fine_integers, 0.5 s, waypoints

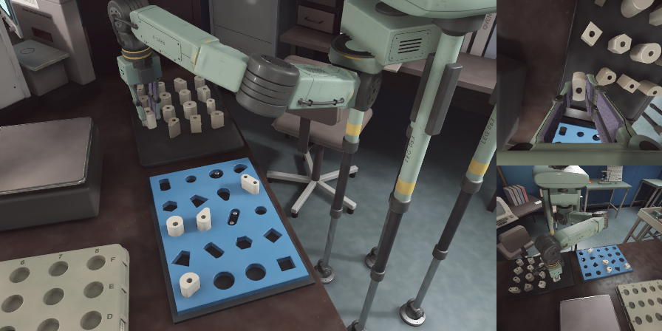R 718 -126 97, 0 -1 -100, -96 -27 0, 20. Base. Camera 753 801 659, -23 -73 -64, -95 31 0
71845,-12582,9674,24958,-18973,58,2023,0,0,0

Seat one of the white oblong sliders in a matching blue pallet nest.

71750,-440,10078,23336,-20888,17,1050,3,-7,0
